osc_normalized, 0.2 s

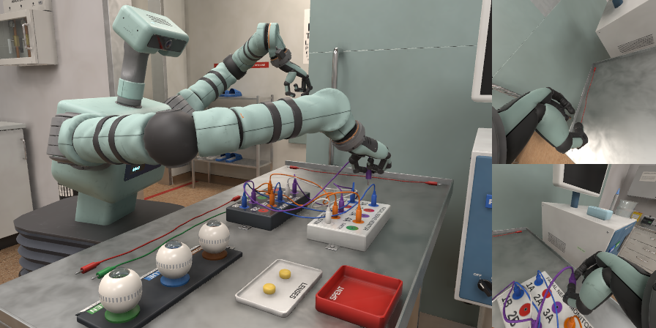R 695 -46 997, -8 54 -84, 99 13 -1, 1, tips 14 30 90, 15 50 91, 5 38 53. L 482 300 1140, 0 0 -100, -76 -65 0, 10, tips 14 -23 91, 15 -56 91, 6 -36 62. Base. Camera 679 -887 1194, -29 93 -21, 96 29 0

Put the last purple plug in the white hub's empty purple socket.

[0.074, 0.019, -0.163, 0.165, 0.017, 0.002, 1.00, 0.000, 0.000, 0.000, 0.000, 0.000, 0.000, 0.000, 0.000, 0.000, 0.000, 0.000, 0.000, 0.000, 0.000, 0.000, 0.75, 0.000, 0.000, 0.000, 0.000, 0.000, 0.000, 0.000, 0.000, 0.000, 0.000, 0.000, 0.000]
